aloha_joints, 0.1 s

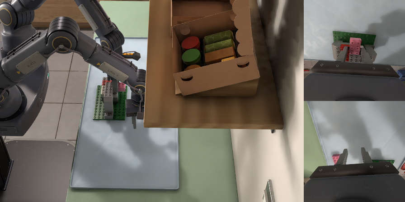R joints -18 58 -26 77 2 49 85, 571 -174 72, 0 0 -100, -99 -11 0, 42. L joints -30 51 -6 93 -18 46 40, 462 0 107, 0 -1 -100, 1 -100 1, 42. Torso joints 531. Base. Camera 646 -1363 1449, -2 69 -72, 100 2 -1
[-0.530, 0.893, -0.105, 1.626, -0.310, 0.800, 0.703, 0.39, -0.311, 1.009, -0.452, 1.346, 0.038, 0.849, 1.489, 0.39, 0.531, 0.000, 0.000, 0.000]

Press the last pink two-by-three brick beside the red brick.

[-0.531, 0.886, -0.104, 1.623, -0.309, 0.809, 0.702, 0.39, -0.314, 1.014, -0.452, 1.330, 0.039, 0.862, 1.493, 0.39, 0.531, 0.000, 0.000, 0.000]
